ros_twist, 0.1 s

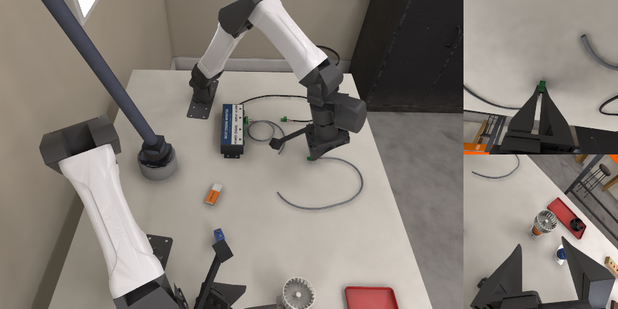R 293 -343 915, 71 36 -61, 70 -48 53, 75. L 413 89 816, 30 9 -95, -23 97 2, 9. Camera 277 -541 1524, -9 64 -76, 99 15 1

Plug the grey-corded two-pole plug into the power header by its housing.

right_twist: {linear: {x: 0.000, y: 0.000, z: 0.000}, angular: {x: 0.00, y: 0.00, z: 0.00}}
right_gripper: {position: 0.075}
left_twist: {linear: {x: -0.066, y: 0.006, z: 0.109}, angular: {x: -0.06, y: -0.10, z: -0.03}}
left_gripper: {position: 0.004}
